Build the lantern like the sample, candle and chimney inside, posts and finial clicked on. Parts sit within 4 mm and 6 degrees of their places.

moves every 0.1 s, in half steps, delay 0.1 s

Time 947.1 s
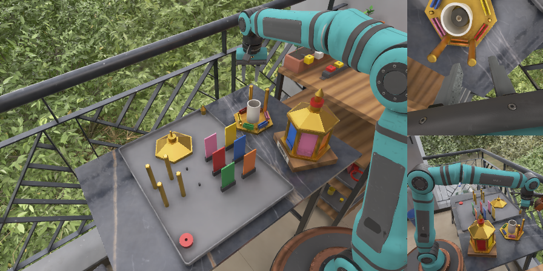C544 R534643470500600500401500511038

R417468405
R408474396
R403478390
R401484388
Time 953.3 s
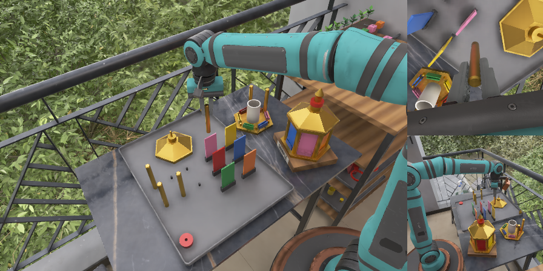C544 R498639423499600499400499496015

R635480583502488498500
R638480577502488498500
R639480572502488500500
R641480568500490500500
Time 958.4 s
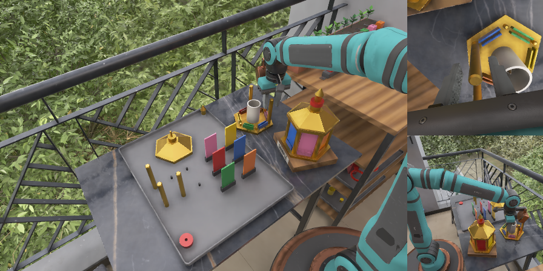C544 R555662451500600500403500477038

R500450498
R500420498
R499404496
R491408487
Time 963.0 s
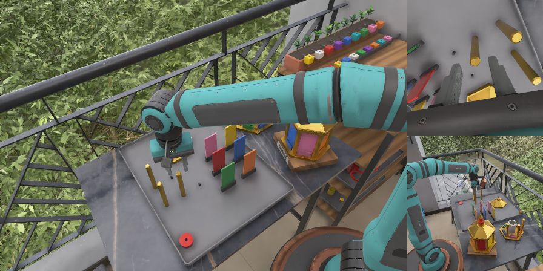C544 R469653369500600500403500477038

R502558499
R502558499
R502546499
R502528499
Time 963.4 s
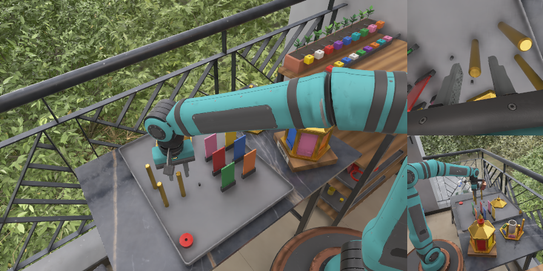C544 R469661368500600500403500477038

hold
hold
R502498499500502500462
hold
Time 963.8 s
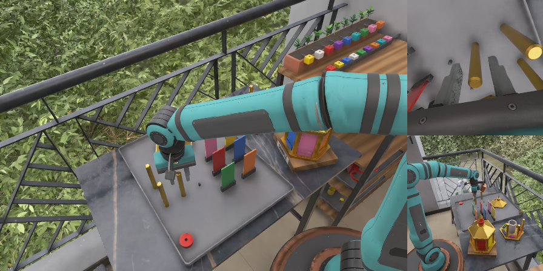C544 R469664368500600500403500477034

hold
hold
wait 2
R502476500
R502454500
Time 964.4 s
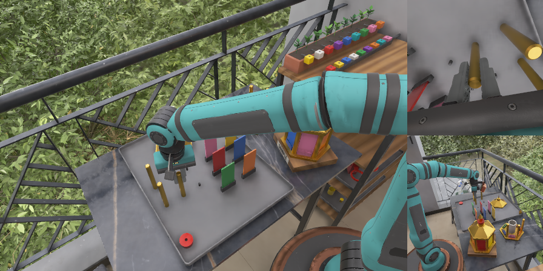C544 R469664368500600500403500477015

R504434507
R508430518
R513434542
R518444566
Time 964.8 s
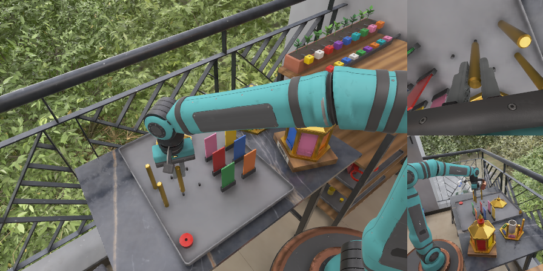C544 R470655370500600500403500477015

R526454592
R533462612
R543468625
R549472633
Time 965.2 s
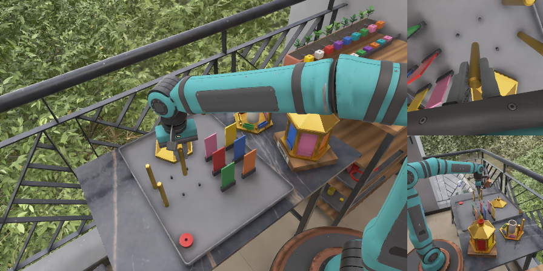C544 R473648384500600500403500477015

R555476634
R559480635
R563486634
R566488632
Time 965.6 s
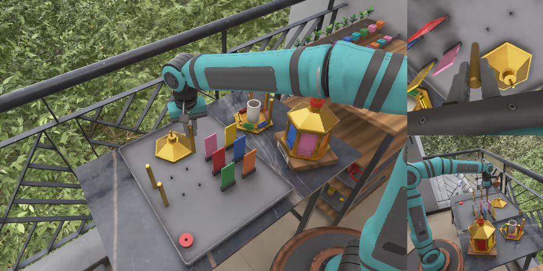C544 R480645403500600499403500477015

R572490630
R575490626
R582494626
R585496622
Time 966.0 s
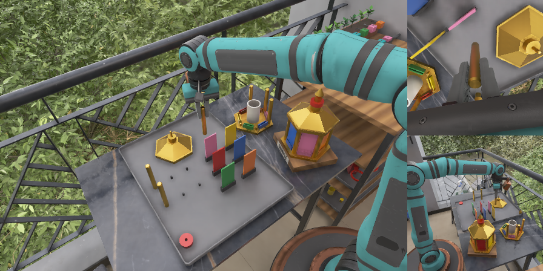C544 R492644426500600500403500477015

R589500621
R592502616
R593508612
R592514606
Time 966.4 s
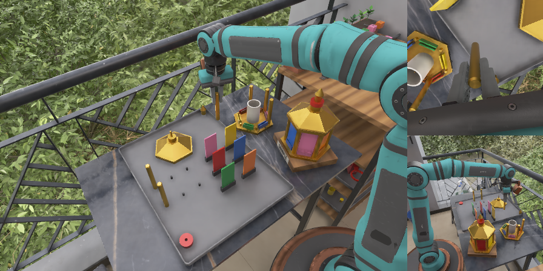C544 R504644442500600500403500477015

R587520594
R579528582
R567536565
R554542550
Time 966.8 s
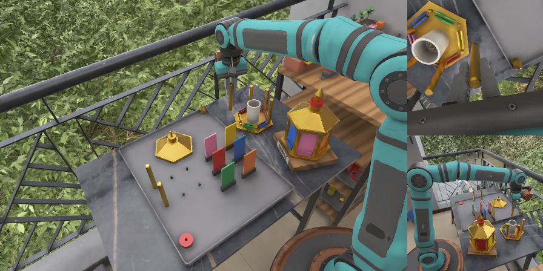C544 R519648460500600500403500477015

R537546533
R522548520
R510534509
R506520501
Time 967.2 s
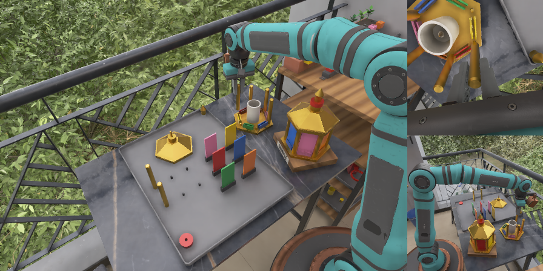C544 R524655465500600500403500477015

R502504499
hold
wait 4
R499498498
hold
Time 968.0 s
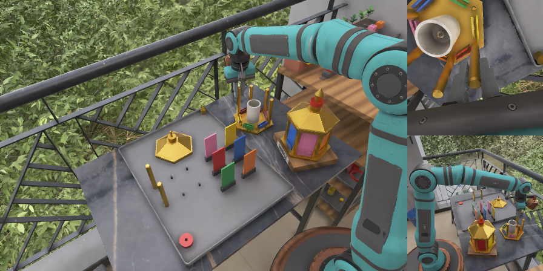C544 R525657465500600500403500477015

hold
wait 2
R500500500
R500504500
R500510500
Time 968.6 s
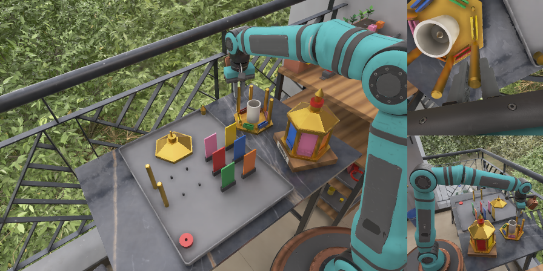C544 R524658465500600500403500477015

R502516499
R502524499
R502532499
R500538498
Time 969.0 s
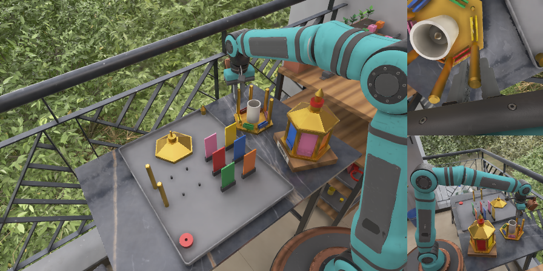C544 R524661465500600500403500477015

R500538498500498500500
R500528498
hold
hold
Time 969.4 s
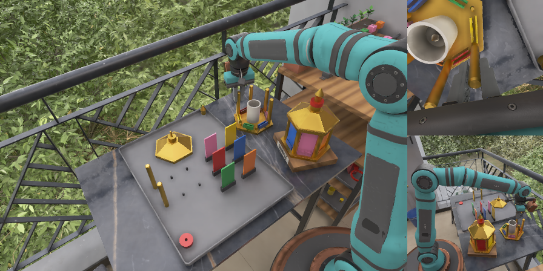C544 R524663465500600500403500477015

R502526499500500500500
hold
hold
R502510499
R502496499
R502492499
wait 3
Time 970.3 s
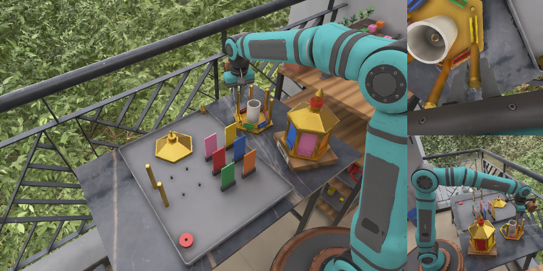C544 R524663466500600500403500477015

R502492499500500500523
hold
hold
R500498498
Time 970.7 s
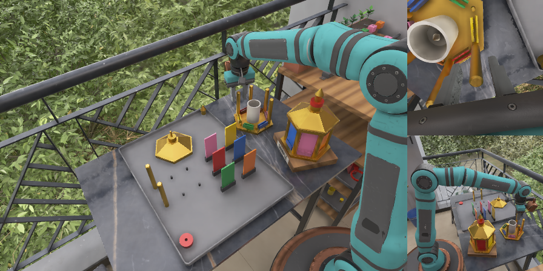C544 R525662466500600500403500477038

R500494498
R500476498
R500452498
R500426498
R499412496
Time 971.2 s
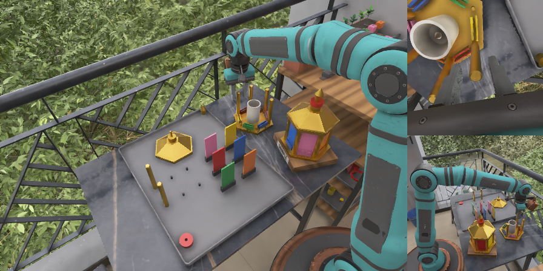C544 R524658466500600500403500477038

R491412487
R478424472
R460440453
R444454435
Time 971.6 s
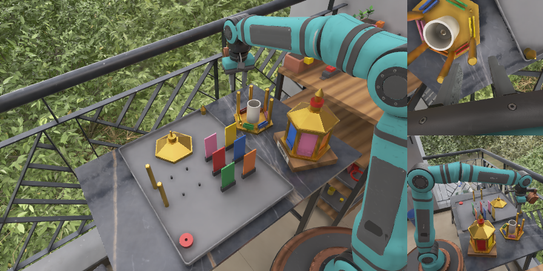C544 R522645462500600500403500477038

R427462419
R416468406
R408474396
R405480391
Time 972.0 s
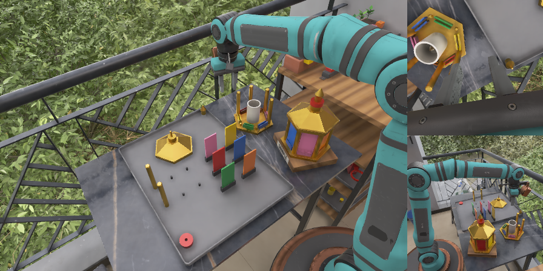C544 R509639449500600500403500477038

R403484388
R403488388
R403490390
R403492390
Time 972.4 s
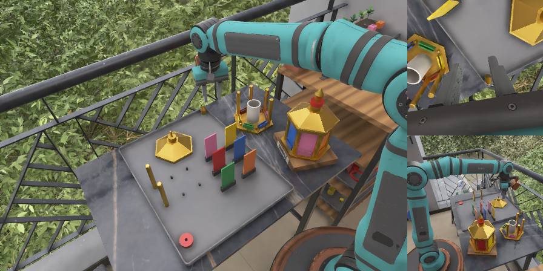C544 R494638432500600500403501477038

R403492390
R403494388
R403496388
R401500388
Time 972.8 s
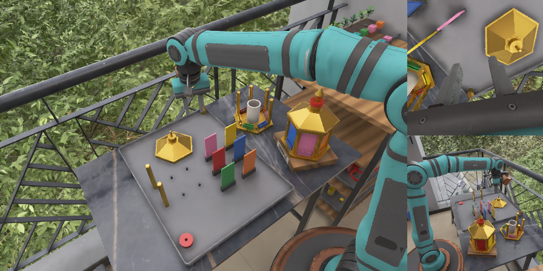C544 R478637415501600500403501477038

R401502390
R403506390
R405510391
R406516393
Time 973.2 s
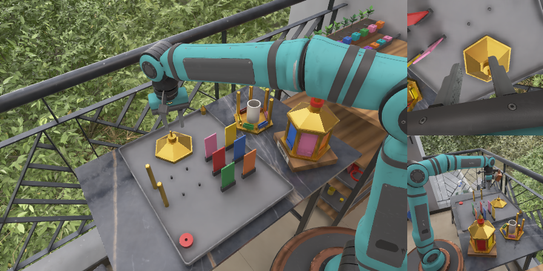C544 R464638400500600500403501477038

R411522399
R418528406
R431538420
R446546436
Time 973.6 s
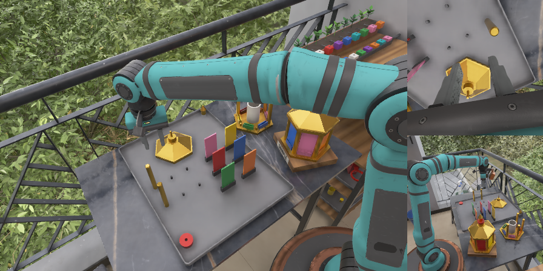C544 R449643383501600500403501477038

R463550456
R479548474
R493536488
hold
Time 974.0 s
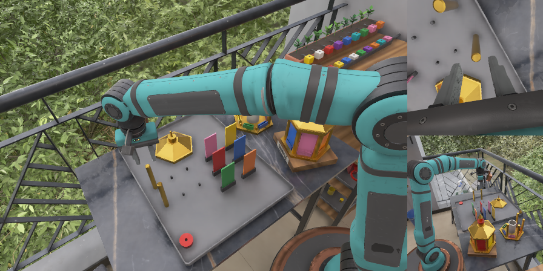C544 R444650377500600500403500477038

hold
hold
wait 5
R502510500
R502526500
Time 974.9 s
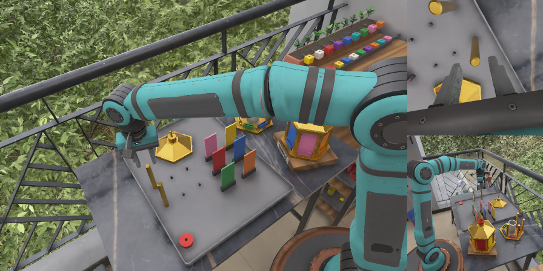C544 R444652377500600500403500477038

R502546500
R504558499
R504556499
R502546499
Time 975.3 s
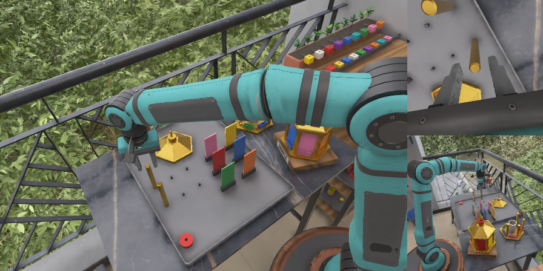C544 R444658377500600500403500477038

R502530499
hold
hold
R502498499500500500462
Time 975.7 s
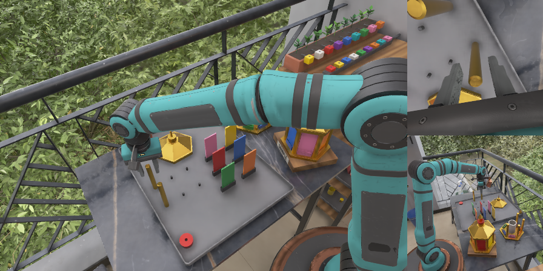C544 R444664377500600500403500477038

hold
hold
hold
hold
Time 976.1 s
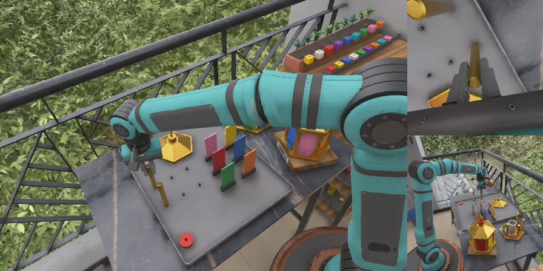C544 R444664377500600500403500477015

hold
R502474500
R504452501
R507434506
R515430514
R530436530
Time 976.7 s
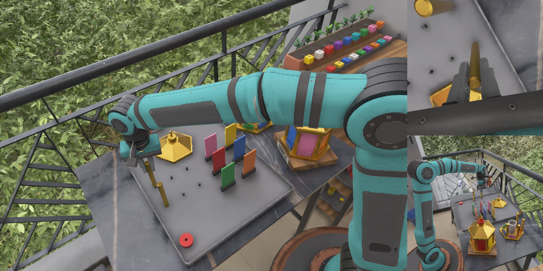C544 R444659377500600500403500477015

R546442548
R566452567
R581460583
R596468595
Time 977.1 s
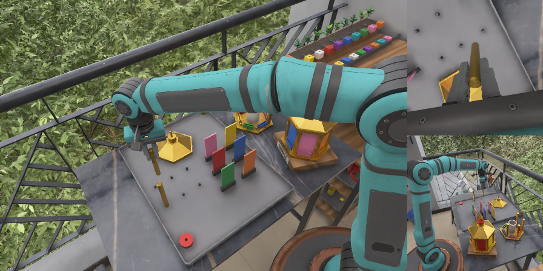C544 R451649385500600500403500477015

R606472599
R614478599
R616480598
R621484595
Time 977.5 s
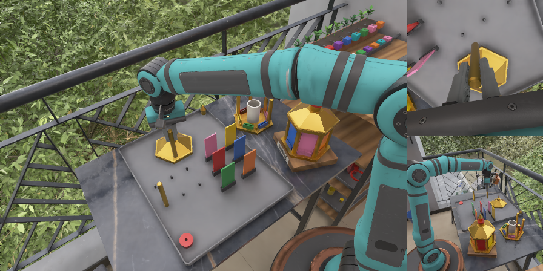C544 R465646399500600499403500477015

R624488593
R627488588
R630490585
R633492581
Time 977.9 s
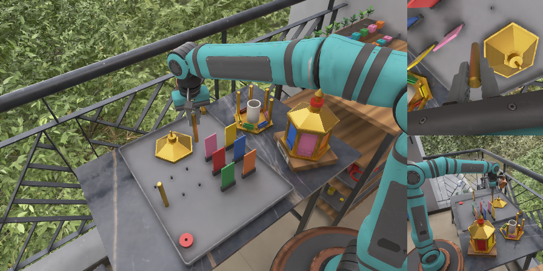C544 R486644415500600499403500477015

R636494578
R639498574
R640504568
R639508562
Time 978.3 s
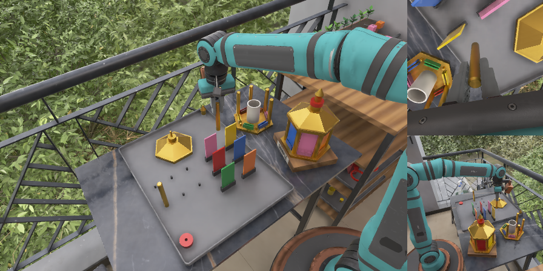C544 R504643426500600499403499477015

R634512557
R626520549
R615526542
R599536534
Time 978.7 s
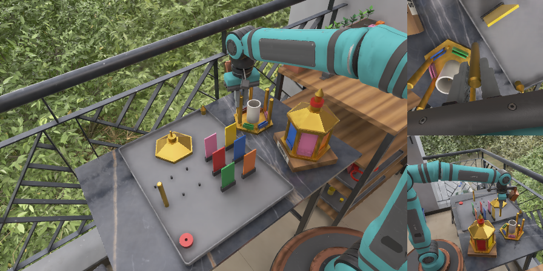C544 R528646437499600499403499477015

R580542525
R554548517
R533550508
R516536504
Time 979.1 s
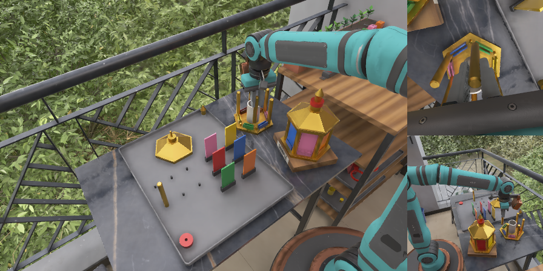C544 R540653441500600500403500477015

R508520500
hold
hold
hold
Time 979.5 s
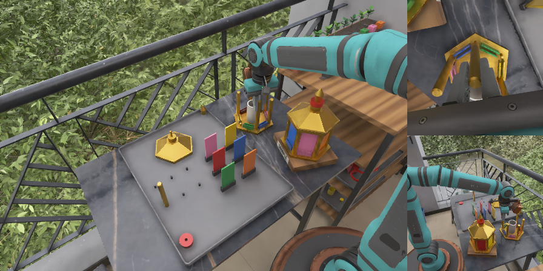C544 R541657441500600500403500477015

hold
hold
R500498498
R499498498
hold
hold
R500498498
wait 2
R500502498
R500506498
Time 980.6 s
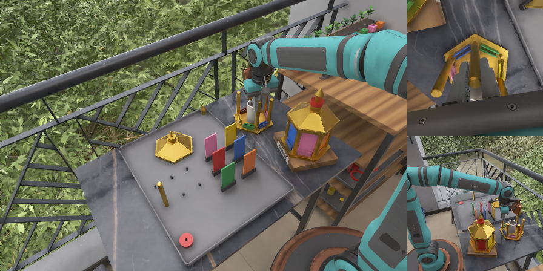C544 R541657441500600500403500477015

R500512498
R502516499
R502524499
R502532499
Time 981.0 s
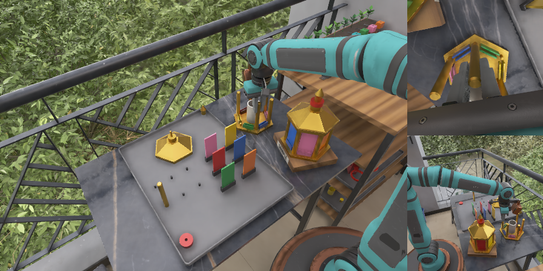C544 R541659441500600500403500477015

R500538498
R500538498
R500528498
hold
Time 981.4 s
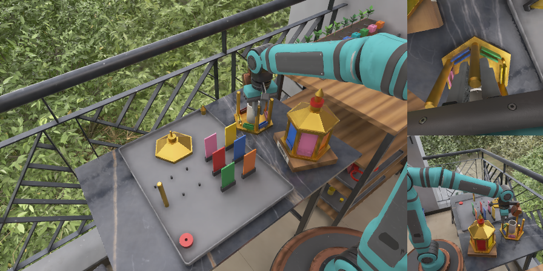C544 R541663441500600500403500477015

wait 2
R500510498
R500496498
R502492499
hold
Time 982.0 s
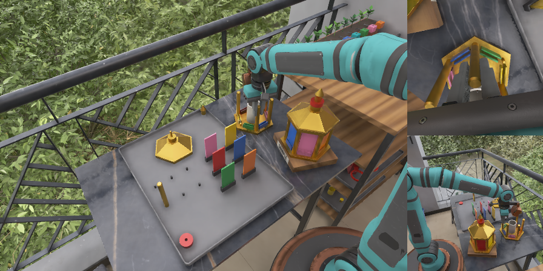C544 R541663441500600500403500477015

hold
hold
R500492498500500500523
hold
hold
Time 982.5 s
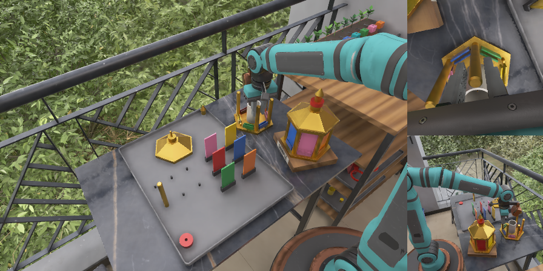C544 R541662441500600500403500477038

hold
R500496500
R502476499
R502450499
R502420499
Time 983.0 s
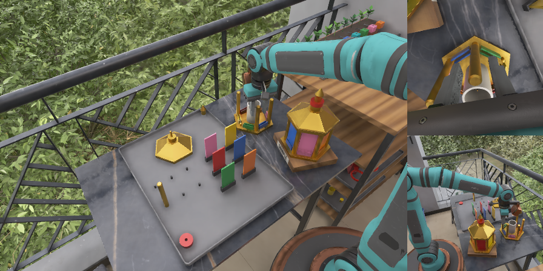C544 R541660441500600500403500477038

R499404496
R490408489500504500500
R479422476500510500500
R460438460500520500500
